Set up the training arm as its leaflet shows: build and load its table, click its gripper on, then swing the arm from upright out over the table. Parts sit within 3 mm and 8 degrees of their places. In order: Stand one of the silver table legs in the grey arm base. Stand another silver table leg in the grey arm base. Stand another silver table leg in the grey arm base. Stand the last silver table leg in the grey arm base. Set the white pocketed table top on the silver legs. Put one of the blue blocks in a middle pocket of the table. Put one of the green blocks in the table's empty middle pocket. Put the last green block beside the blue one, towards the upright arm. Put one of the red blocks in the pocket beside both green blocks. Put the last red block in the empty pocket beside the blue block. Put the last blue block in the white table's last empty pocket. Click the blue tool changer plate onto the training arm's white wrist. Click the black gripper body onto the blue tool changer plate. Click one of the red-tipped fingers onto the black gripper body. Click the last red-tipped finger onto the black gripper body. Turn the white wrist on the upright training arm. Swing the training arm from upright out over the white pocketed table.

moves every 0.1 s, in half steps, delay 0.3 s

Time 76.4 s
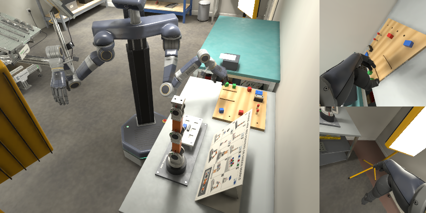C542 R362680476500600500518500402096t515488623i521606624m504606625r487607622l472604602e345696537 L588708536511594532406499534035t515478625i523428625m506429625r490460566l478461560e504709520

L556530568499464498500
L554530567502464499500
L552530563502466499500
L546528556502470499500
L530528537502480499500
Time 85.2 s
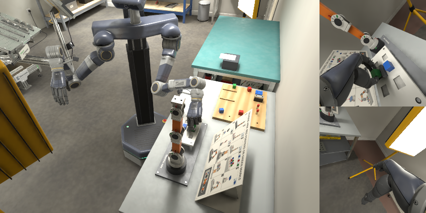C542 R362681476500600500518500402096t515488623i521606624m504606625r487607622l472604602e345696537 L535719448515596477540515590022t515472625i523435625m507435626r490458556l478458551e489709523

L507502505t502488497m499506498r500499499
L503506503500500497500
L498506501504500489500
L494506499508500481500
L492506499509500480500
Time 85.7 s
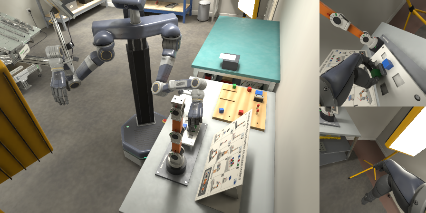C542 R362681476500600500518500402096t515488623i521606624m504606625r487607622l472604602e345696537 L536720449515596478540515590021t516472625i523435625m506435626r490457556l478458551e490710524

L492504499508500481500
L496502501504500489500
hold
L501500502
hold
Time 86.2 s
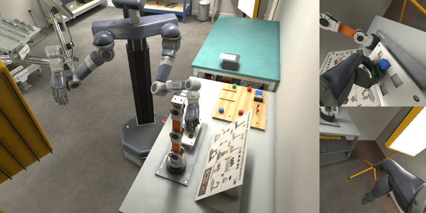C542 R362681476500600500518500402096t515488623i521606624m504606625r487607622l472604602e345696537 L535722448530594484542502591021t516471625i523434625m506435626r490457556l478458551e489712527

hold
Lt500491498i500504499m500505499
L501498502t500497500i500501500m500502500
Lt500501500i500499500m500499500
Lt500502500i500498500m500498500
Lt500503500i500496500m500496500
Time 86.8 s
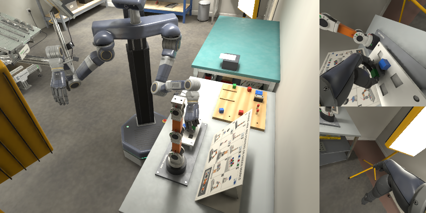C542 R362681476500600500518500402096t515488623i521606624m504606625r487607622l472604602e345696537 L535722448530594484542502591022t516471625i523434625m506435626r490457556l478458551e489712527

Lt500504500i500495500m500496500
Lt500507500i500494500m500493500r500502504l500501501
L503494503t500504499i500497500m500496499l501502505
L503478503t500506499i500495500m500493499r500502507l500501504
L504460505500498500500l500501503e494480477
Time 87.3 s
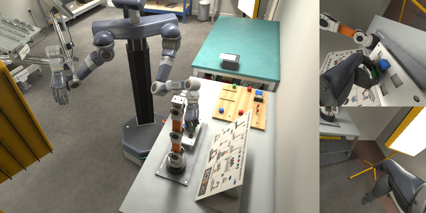C542 R362681476500600500518500402096t515488623i521606624m504606625r487607622l472604602e345696537 L535722448530594484542502591029t516475625i524430626m506431626r490457556l478458551e489711527

L510440512500494500500r500500504l500500502e495470468
L520434528501488502500r500500502
L542450551501478504500r500500502l500500502
L559472568502468506500r500500502
L565490576504466507500l500500502
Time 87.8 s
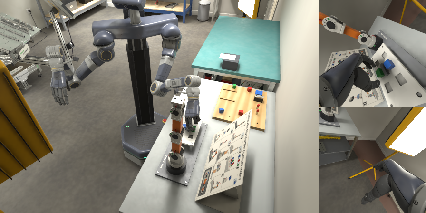C542 R362681476500600500518500402096t515488623i521606624m504606625r487607622l472604602e345696537 L536714449531594484540502592044t515482624i524424626m506423625r490460563l478460556e488708522

L563502577504466507500e510506500
L563510577501464507500e510506502
L562510576501464507500
L563510577501464507500
L565512579501464507500l501501501
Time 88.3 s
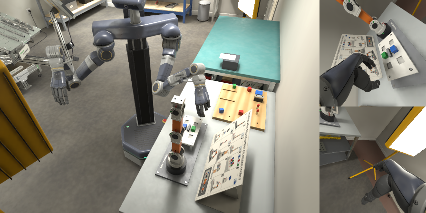C542 R362680476500600500518500402096t515488623i521606624m504606625r487607622l472604602e345696537 L550707467529596494514502599045t516483624i524424626m506423625r490459566l478460559e491707520

L565512579501464507500
L563510577501466507500e526498491
L563510577499466506500e530496489
L566512578499464506500e535496489
L566512578498464507500
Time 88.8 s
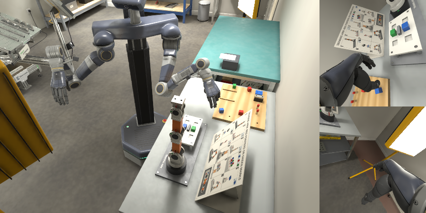C542 R362680476500600500518500402096t515488623i521606624m504606625r487607622l472604602e345696537 L566710488522597503479502598045t516483624i524424626m506423625r490460566l479461560e497709521

L565510579497464505500
L563510580497466505500
L565512579497466505500
L565512579497464505500e552486491
L562512579497464505500e555484491
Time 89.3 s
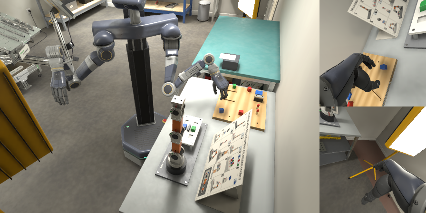C542 R362680476500600500518500402096t515488623i521606624m504606625r487607622l472604602e345696537 L583713509514599507448501586045t516483624i524424626m506423625r490460566l479461560e507708518

L562510579495466504500e559486496
L563512580495466504500e562486503
L565510579495464504500e562484506
L563512580495464504500e562484509
L563512580494464502500
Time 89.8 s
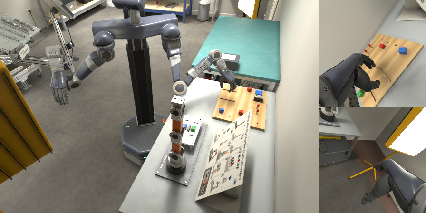C542 R362680476500600500518500402096t515488623i521606624m504606625r487607622l472604602e345696537 L602717533506600506421501562045t516483624i524424626m506423625r490460566l479461560e527703516

L560514577494466502500
L555514571496468501500
L547516560497474500500
L529520538497484500500
L514522520498490501500
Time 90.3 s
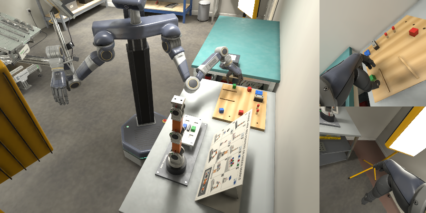C542 R362680476500600500518500402096t515488623i521606624m504606625r487607622l472604602e345696537 L617720552501600502406500535045t516483624i524424626m506423625r490460566l479461560e541699519

L505512509500496500500
hold
hold
L500500500
hold
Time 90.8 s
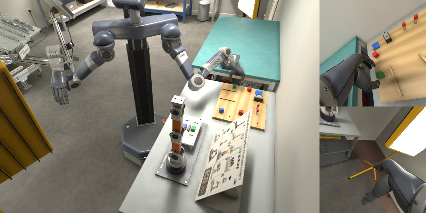C542 R362680476500600500518500402096t515488623i521606624m504606625r487607622l472604602e345696537 L624725561499600500402499521045t516483624i524424626m506423625r490460566l479461560e547699523

hold
L502502499500502500500t499499501i500502500m500501500
L500506497499504498500t499496501i500505500m500505500
L500512497499504498500t500495500
L500518500t500498500i500501500m501500500e493502498
L500528503t500494499i500503500m500502500r500500499l500500499
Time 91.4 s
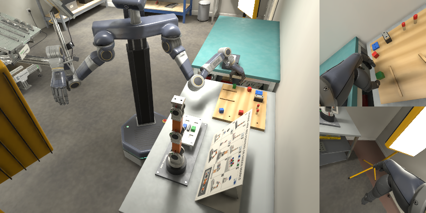C542 R362680476500600500518500402096t515488623i521606624m504606625r487607622l472604602e345696537 L625725561500600500403500523042t515482625i524425626m506424625r490460566l479461560e546700523

L498532501t500501500i500501500m501500500r500501500l500499500
L498528501t500496499i500503499m500503499r500500499l500500499
L501520502t500501500i500499500m500501500r500500501l500500501
L501510502
hold
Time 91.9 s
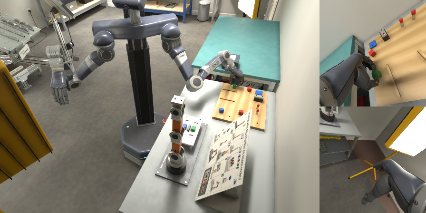C542 R362680476500600500518500402096t515488623i521606624m504606625r487607622l472604602e345696537 L625732560500600500403500524034t515477624i524429625m506427625r490460566l479461559e544701523

hold
Lt500497500i500504500m500504500
Lt500496500i500505500m500505500
Li500505500m500505500
Lt500496500i500506500m500505500
Li500505500m500505500
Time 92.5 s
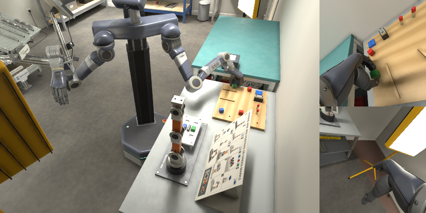C542 R362680476500600500518500402096t515488623i521606624m504606625r487607622l472604602e345696537 L625734560500600500403500524031t515476624i524430626m506430625r490460566l479461560e543703524

Lt500497500i500506500m500505500
Lt500497500i500506500m500505500
Lt500499500i500501500m500501500
Lt500495499i500502499m500501499r500500499l500500499
Lt501490497i499503498m500503498r500500497l501500497
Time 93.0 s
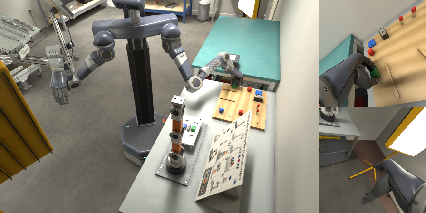C542 R362680476500600500518500402096t515488623i521606624m504606625r487607622l472604602e345696537 L625734560500600500403501524020t515472624i524438626m506437625r490460566l479461560e543703524

Lt501488497i499505498m500504498
Lm500505498r500500497
Li499507498m499506498r500500497l501500497
hold
Lr500500497
L500496503t501489497m500505498r500500497l500500498
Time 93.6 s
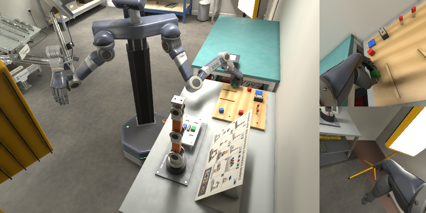C542 R362680476500600500518500402096t515488623i521606624m504606625r487607622l472604602e345696537 L625734560500600500403500524018t515471624i524438625m507438625r490460563l479461557e543703524

L498482501
L495464497r500499497l500500498
L477456475501502502500
L455456451e461492468
L440462433503502500500r499499499l500499499e434498461
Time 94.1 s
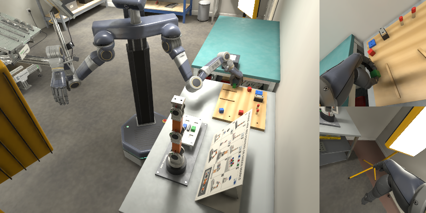C542 R362680476500600500518500402096t515488623i521606624m504606625r487607622l472604602e345696537 L624731560500600500403500523018t515471624i524439625m506438625r491460559l479461554e544701523

L432472424504504502500e420504465
L430480420503504503500e412508474
L428484422503504503500r500499499l500499499e410506481
L428486422503504503500
L429486419503504503500
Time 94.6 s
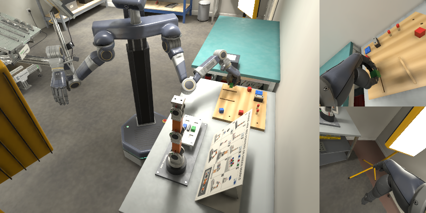C542 R362680476500600500518500402096t515488623i521606624m504606625r487607622l472604602e345696537 L612722546500600502403499525017t515471624i524439625m506438625r490459557l479460552e531701516

L429486419503504503500
L427488420503502503500
L428488422503502503500e420494509
L430488420503504503500e425490510
L430488420503504503500
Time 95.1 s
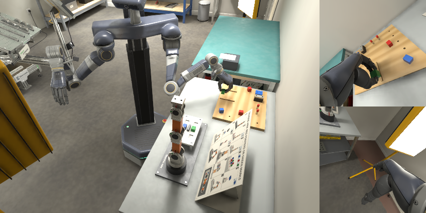C542 R362680476500600500518500402096t515488623i521606624m504606625r487607622l472604602e345696537 L592718524498600505404497529017t515471624i524439625m506438625r490458556l478459551e506703514

L430486420503504503500
L429486419503504503500
L429488419503504503500
L430488420503504503500
L430488420503502503500
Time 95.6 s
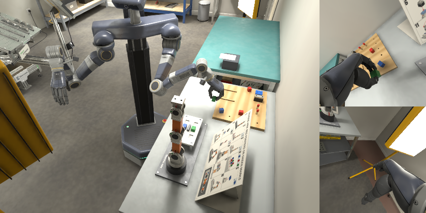C542 R362681476500600500518500402096t515488623i521606624m504606625r487607622l472604602e345696537 L570714500497600508405494531017t515471624i524439625m506438625r490458556l478459551e483701518

L430488420504502502500e467474498
L430486420504504502500
L430486420
L430488420501504502500
L430490420503504503500
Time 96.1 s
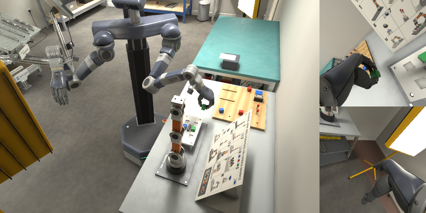C542 R362681476500600500518500402096t515488623i521606624m504606625r487607622l472604602e345696537 L551711477495599512406492534017t515471624i524439625m506438625r490458556l478459551e474696519

L430490420503504503500
L430496420e492460481
L431504422501504502500
L441520434501504502500
L455536451501502502500
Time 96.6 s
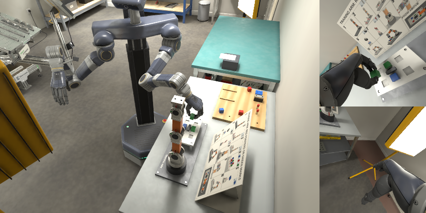C542 R362681476500600500518500402096t515488623i521606624m504606625r487607622l472604602e345696537 L533708457494599514407490536017t515471624i524439625m506438625r490458556l478459551e471690517

L476542473
L494538492
L503522503
L503506503498500501500
hold
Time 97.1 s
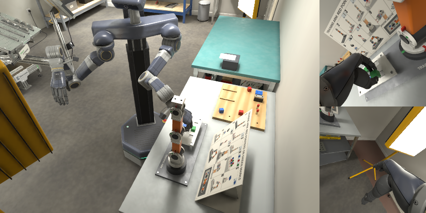C542 R362681476500600500518500402096t515488623i521606624m504606625r487607622l472604602e345696537 L518716441494598517408488538017t515471624i524439625m506438625r490458556l478459551e472686514

hold
hold
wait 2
L504498505
hold
hold
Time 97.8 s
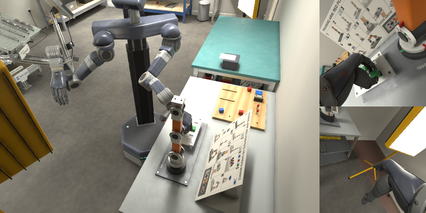C542 R362681476500600500518500402096t515488623i521606624m504606625r487607622l472604602e345696537 L519718441494599516408488538017t515471624i524439625m506438625r490458556l478459551e472686514

hold
L503504503502496499500
L504510505502494499500
L503510503502496499500
L503508503
L503504497
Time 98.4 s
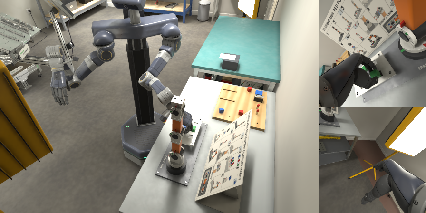C542 R362681476500600500518500402096t515488623i521606624m504606625r487607622l472604602e345696537 L519718441494598516408488537017t515471624i524439625m506438625r490458556l478459551e472687514

L505502493
L503504495
L503506500496500498500
L501506507489500496500
L499506511482500494500
